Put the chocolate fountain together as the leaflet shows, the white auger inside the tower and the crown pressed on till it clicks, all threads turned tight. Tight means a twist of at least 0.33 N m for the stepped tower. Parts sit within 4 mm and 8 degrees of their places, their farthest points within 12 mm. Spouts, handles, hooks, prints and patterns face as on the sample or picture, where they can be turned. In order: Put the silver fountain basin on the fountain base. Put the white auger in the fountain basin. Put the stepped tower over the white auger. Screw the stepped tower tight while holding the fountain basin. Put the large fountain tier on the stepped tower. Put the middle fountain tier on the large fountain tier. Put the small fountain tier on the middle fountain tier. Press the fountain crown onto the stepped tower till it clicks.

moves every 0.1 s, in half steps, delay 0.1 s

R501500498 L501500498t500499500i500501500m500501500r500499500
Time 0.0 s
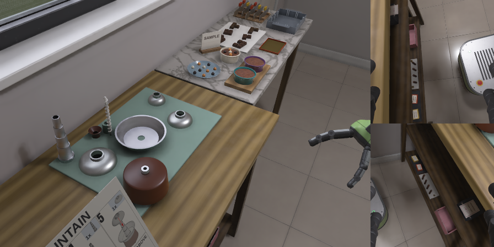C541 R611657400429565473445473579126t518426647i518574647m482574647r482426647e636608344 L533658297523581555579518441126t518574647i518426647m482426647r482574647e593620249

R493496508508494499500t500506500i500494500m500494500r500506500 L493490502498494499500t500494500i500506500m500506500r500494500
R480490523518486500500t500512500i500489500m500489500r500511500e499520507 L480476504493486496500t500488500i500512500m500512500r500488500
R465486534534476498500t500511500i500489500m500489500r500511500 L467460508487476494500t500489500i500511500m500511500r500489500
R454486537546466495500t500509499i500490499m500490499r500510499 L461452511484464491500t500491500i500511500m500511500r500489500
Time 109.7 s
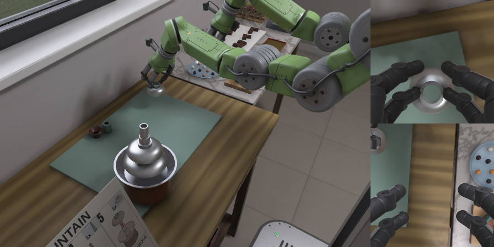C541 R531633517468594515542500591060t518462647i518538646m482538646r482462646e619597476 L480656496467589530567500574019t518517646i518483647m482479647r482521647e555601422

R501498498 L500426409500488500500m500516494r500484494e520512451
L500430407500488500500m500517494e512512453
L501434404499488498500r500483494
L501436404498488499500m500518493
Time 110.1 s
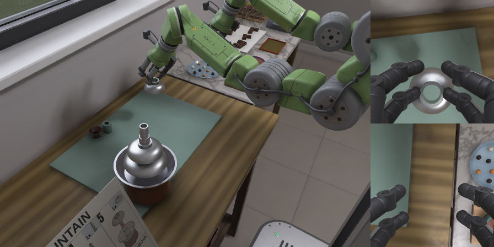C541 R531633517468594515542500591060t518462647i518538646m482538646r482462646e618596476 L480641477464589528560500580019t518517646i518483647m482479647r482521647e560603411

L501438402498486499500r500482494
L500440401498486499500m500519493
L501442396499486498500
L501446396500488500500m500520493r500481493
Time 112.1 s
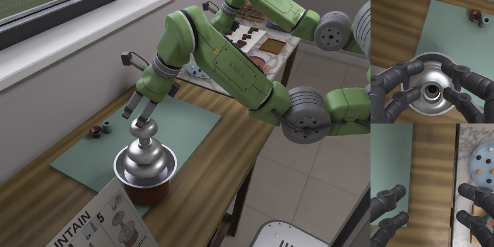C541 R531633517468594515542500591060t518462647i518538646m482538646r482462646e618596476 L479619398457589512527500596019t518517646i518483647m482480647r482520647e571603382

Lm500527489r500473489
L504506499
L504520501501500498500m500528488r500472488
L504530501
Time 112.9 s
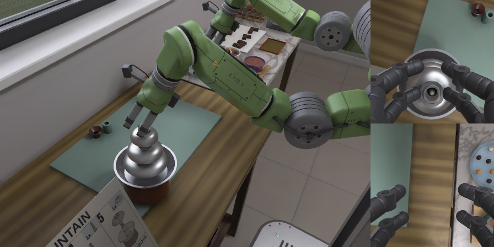C541 R531633517468594515542500591060t518462647i518538646m482538646r482462646e618596476 L479628398458590512527499596019t518517646i518483647m482480647r482520647e574607382

Lr500470487e496524499
Re498498501 Le492518502
Lm500531486r500469486
hold
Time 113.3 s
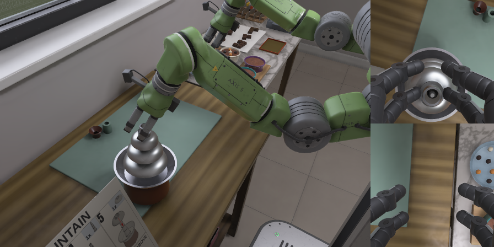C541 R531633517468594515542500591060t518462647i518538646m482538646r482462646e619596476 L480629398458590512527500596019t518517646i518483647m482480647r482520647e573610382

hold
Lt500506500i500493500m500525488r500474487
Lt500512500i500488500m500519489r500481489
Lt500516500i500484500m500512492r500488491
L504498499t500517500i500482500m500504494r500496494
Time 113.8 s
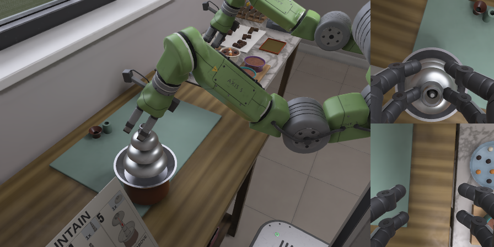C541 R531633517468594515542500591060t518462647i518538646m482538646r482462646e619596476 L479629398458590512527499596035t518526646i518475647m482479646r482520646e573610382

Lt500514500i500485500m500498497r500502497
Lm500494499r500506499
Lm500490501r500509501
Lm500486503r500514503
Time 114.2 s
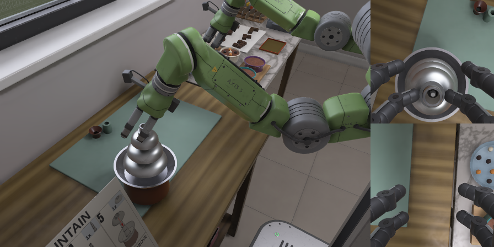C541 R531633517468594515542500591060t518462647i518538646m482538646r482462646e619596476 L480629398458590512527500596068t518542646i518458647m482475643r482525642e573610382

Lm500485503r500515503
Lm500488503r500512503
Lm500493501
hold
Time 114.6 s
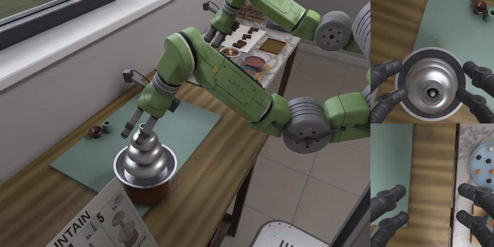C541 R531633517468594515542500591060t518462647i518538646m482538646r482462646e618596476 L480629398458590512527499596069t518543646i518458647m482459647r482541646e573610382

L506490498
L510478497r500501500
L504464501498496501500
L492454508498494501500
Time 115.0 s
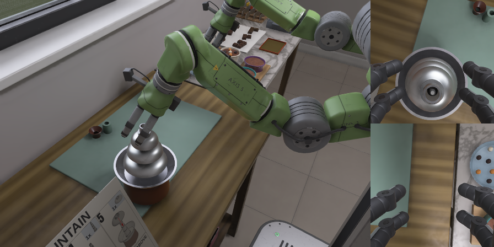C541 R531633517468594515542500591060t518462647i518538646m482538646r482462646e619596476 L480627398458590512527500596069t518543646i518458647m482457646r482542647e573608382

L472456526500492500500
Re497508503 L448468547500488500500e470478510
L432484564500486500500
L427498575500486500500
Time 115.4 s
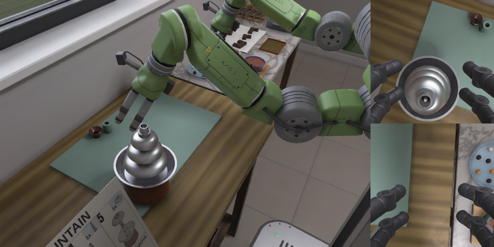C541 R531633517468594515542500591060t518462647i518538646m482538646r482462646e618597477 L473619404457590509520500598069t518543646i518458647m482457646r482543647e563601386

L430510579500486500500
L434518580501488502500
L439522581501488504500
L442526584501490504500
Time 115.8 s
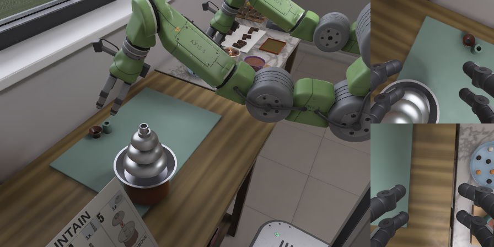C541 R531633517468594515542500591060t518462647i518538646m482538646r482462646e618597476 L458622420457590504511500599069t518543646i518458647m482457646r482543647e550596396

L442530584501492504500
L442530586501492504500
L446532583501492502500
L449532580501494502500
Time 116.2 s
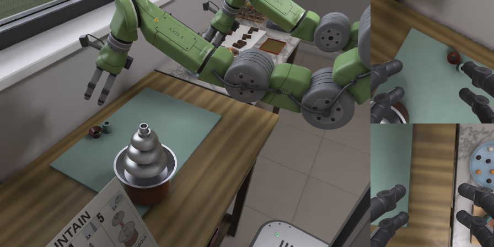C541 R531633517468594515542500591060t518462647i518538646m482538646r482462646e618597476 L445628438457590501504500600069t518543646i518458647m482457646r482543647e539589406

L457528570501496504500
L470520551
L484510531
hold
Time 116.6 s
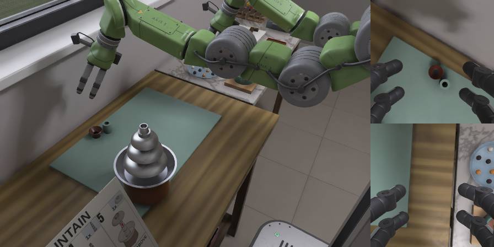C541 R531633517468594515542500591060t518462647i518538646m482538646r482462646e619597476 L437634451456590500501501600069t518543646i518458647m482457646r482543647e532582414

hold
L503500497
hold
R502502499 L502502499
